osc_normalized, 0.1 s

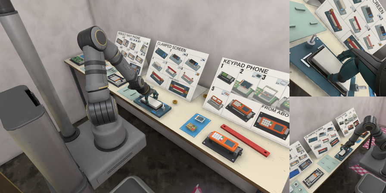R 421 115 35, -1 1 -100, 100 0 -1, 48, tips 13 9 105, 20 70 105, 5 70 105. Base. Camera -142 -497 680, 52 62 -59, 72 -69 -9

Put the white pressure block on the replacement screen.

[0.000, 0.000, 0.000, 0.000, 0.000, 0.000, -0.20, 0.000, -0.035, 0.003, 0.001, 0.019, 0.000, -0.001, 0.019, 0.003, 0.000, 0.000, 0.000]
